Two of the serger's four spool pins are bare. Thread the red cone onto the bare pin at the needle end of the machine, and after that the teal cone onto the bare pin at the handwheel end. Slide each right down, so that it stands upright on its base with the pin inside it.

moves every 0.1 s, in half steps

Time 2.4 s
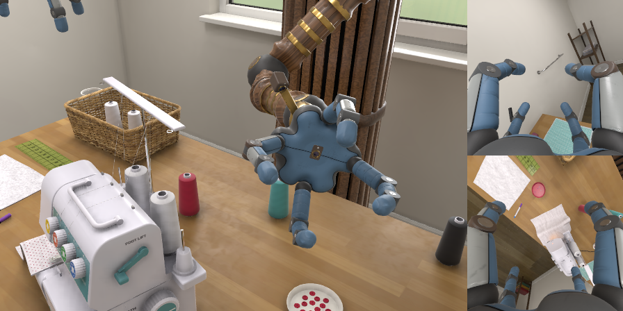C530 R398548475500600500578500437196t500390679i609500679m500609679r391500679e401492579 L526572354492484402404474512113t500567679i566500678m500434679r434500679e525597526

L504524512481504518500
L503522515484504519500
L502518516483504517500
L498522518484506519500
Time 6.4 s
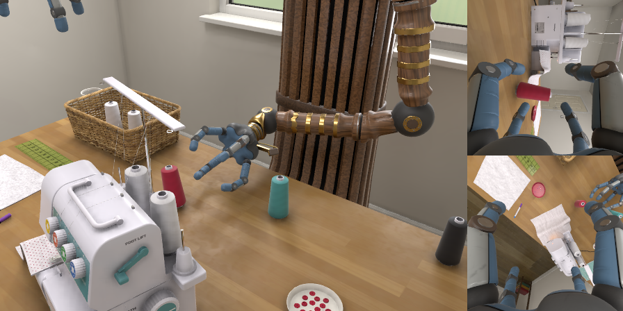C530 R398548475500600500578500437196t500390679i609500679m500609679r391500679e401492578 L485652499440510421552430451114t500567679i566500678m500433679r434500679e623625518

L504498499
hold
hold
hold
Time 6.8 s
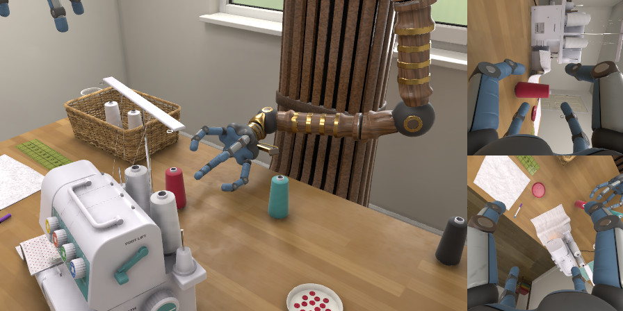C530 R398548475500600500578500437196t500390679i609500679m500609679r391500679e401492578 L485651499440510421552430451114t500567679i566500678m500433679r434500679e624625518

L483504504t500495500i495500500m500505500r505500500
L463508506
L449512507t500495500m500505500r505500500
L443516506i496500500m500504500r504500500
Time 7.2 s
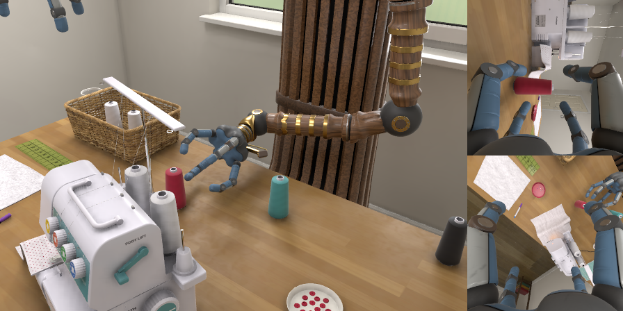C530 R398548475500600500578500437196t500390679i609500679m500609679r391500679e401492578 L478653500440510421552430452105t500562679i562500678m500438679r438500679e617626522

L447516498t500489498i484500497m500516497r516500497
L458514488t500497500i497500500m500503500r503500500
L467514477t500501501i502500501m500498501r498500501
L475512471t500505501
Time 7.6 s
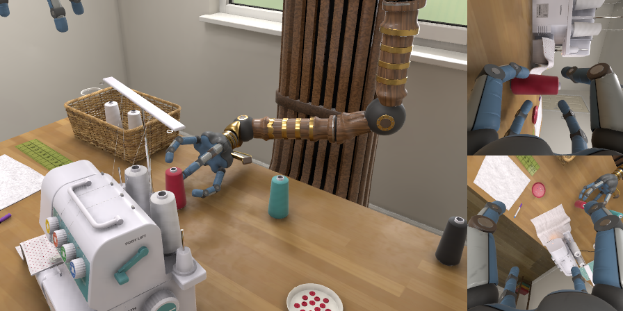C530 R398548475500600500578500437196t500390679i609500679m500609679r391500679e401492578 L466658496440510421552429452096t500558679i557500678m500443679r443500679e607627526

L479512471
L482510474t500501500
L491504487r499500500
L500500497
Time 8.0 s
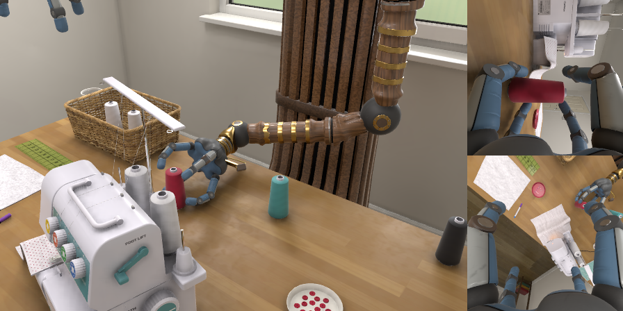C530 R398548475500600500578500437196t500390679i609500679m500609679r391500679e401492578 L463659492440510421552430452100t500560679i559500679m500441679r441500679e604628526

hold
hold
Lt500497500i497500500m500503500r503500500
Lt500495500i495500500m500505500r505500500
Lt500495500m500505500r505500500
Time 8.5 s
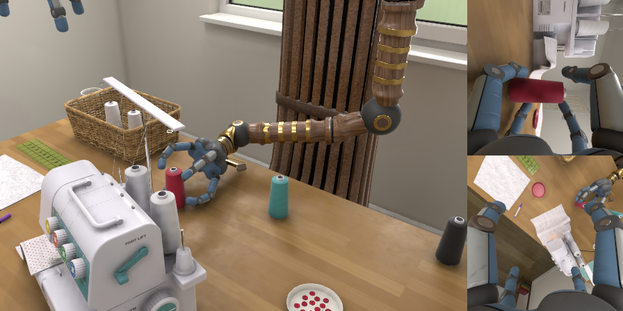C530 R398548475500600500578500437196t500390679i609500679m500609679r391500679e401492578 L463659492440510421552430451095t500557679i557500679m500443679r443500679e605628526

Lt500495500i495500500m500505500r505500500
Lt500495500i495500500m500505500r505500500
Lt500495500i495500500m500506500r505500500
Lt500495500i495500500m500506500r505500500
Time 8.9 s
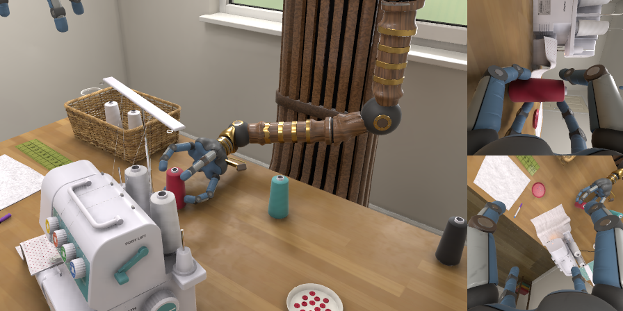C530 R398548475500600500578500437196t500390679i609500679m500609679r391500679e401492578 L463659492440510421552430451083t500551679i551500679m500449679r449500679e605628526

Lt500495500i495500500m500506500r505500500
Lt500495500i495500500m500501500r505500500
Lt500495500i501500500r505500500
Lt500495500i501500500r505500500
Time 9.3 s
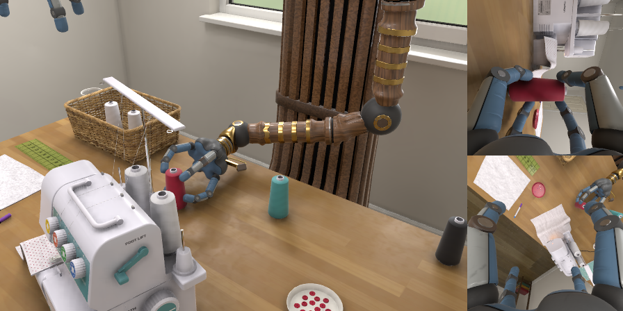C530 R398548475500600500578500437196t500390679i609500679m500609679r391500679e401492578 L463659492440510421552430451075t500545679i548500679m499451680r454500679e605628526

Lt500495500r505500500
Lt500499499i497500499m500504499r502500499
Lt500496498i492500498m500509497r506500497
Lt500493497i488500497m500513496r511501496
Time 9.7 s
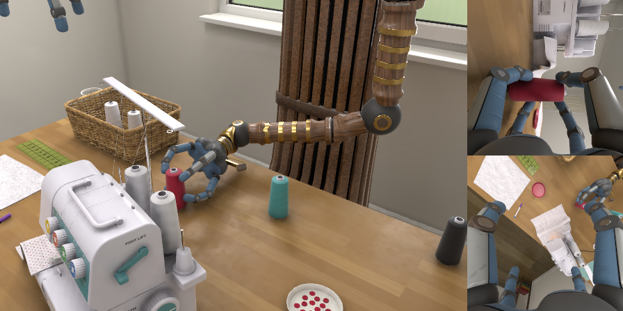C530 R398548475500600500578500437196t500390679i609500679m500609679r391500679e401492578 L463659492440510421552430451070t500542679i547501678m499453678r457499678e605627526

Lt500492497i488499497m501512496r512501496
hold
Li491498497
Lm502509498r511502497
Lm503509498
hold
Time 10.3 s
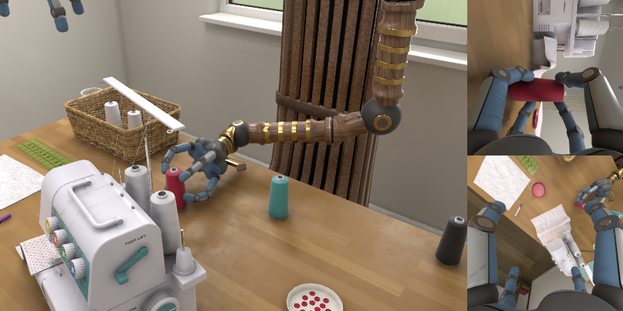C530 R398548475500600500578500437196t500390679i609500679m500609679r391500679e401492578 L463659492440510421552430451067t500542678i545502678m498455678r458499678e605628526

L503496500
L502484499i491497497r511503496
L499468496
L493446490501498502500
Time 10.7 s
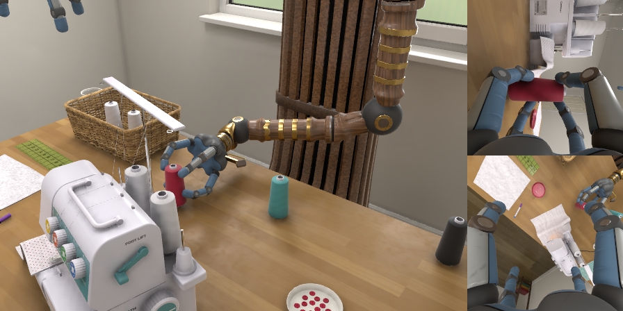C530 R398548475500600500578500437196t500390679i609500679m500609679r391500679e401492578 L462655491440511421552430451067t500541678i545501678m499455678r458499678e605627526

L485426482500496500500t500493498r510505496
L474412474500496500500
L467406464498494501500
L463404458498492501500
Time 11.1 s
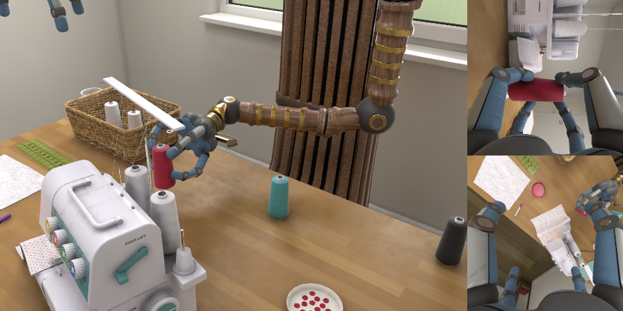C530 R398548475500600500578500437196t500390679i609500679m500609679r391500679e401492578 L456635484443511418554429454067t500541678i545501678m499455678r458499678e601628528

L459408456500494500500
L457408452501494502500
L457410452500492503500i490496497r510506496
L457412449498492501500
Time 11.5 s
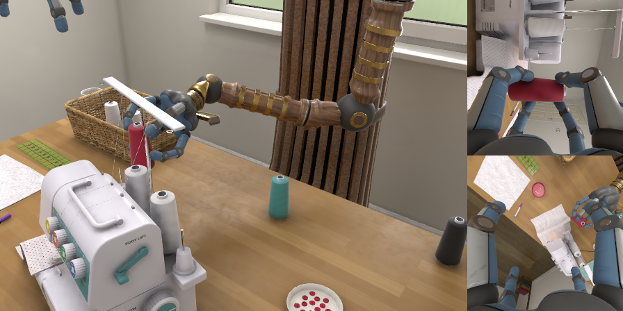C530 R398548475500600500578500437196t500390679i609500679m500609679r391500679e401492578 L446615473448511415556430457067t500541678i545501678m499455678r458499678e587627530

L458412451498492501500e421486519
L460418457498492501500
L466428465500494500500
L477442470
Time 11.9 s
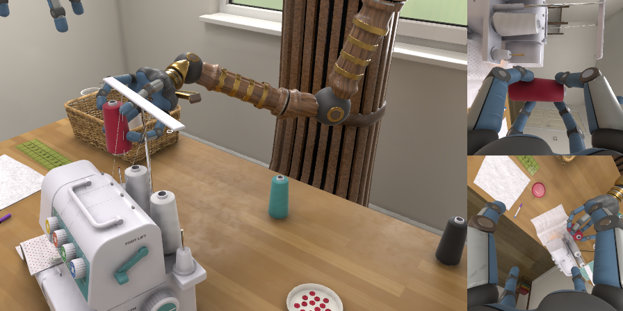C530 R398548475500600500578500437196t500390679i609500679m500609679r391500679e402492578 L437598463453511412558430460067t500541678i545501678m498455678r458499678e571623534

L486458483500498503500m504509497r510507496
L496476491
hold
hold
hold
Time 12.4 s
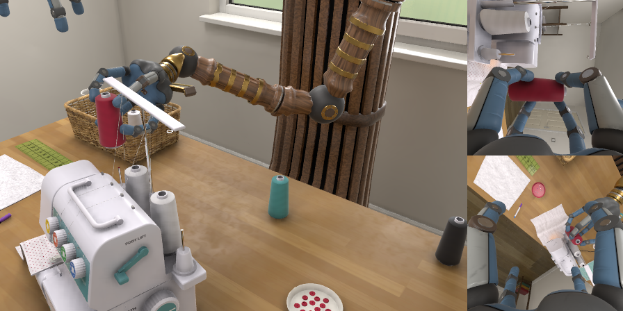C530 R398548475500600500578500437196t500390679i609500679m500609679r391500679e402492578 L435595461454510412559430460067t500542678i545501678m498455678r458500678e566622534

hold
L511498478
L521496453
L527496437
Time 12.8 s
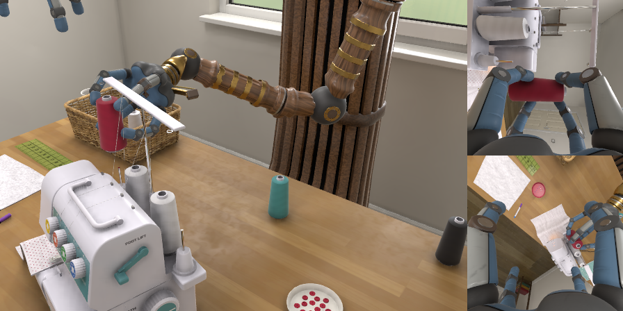C530 R398548475500600500578500437196t500390679i609500679m500609679r391500679e401492578 L438594455454510412559430460067t500542678i545501678m498455678r458500678e568622533

L529498433
L524498444498500501500
L521500456
L515516472
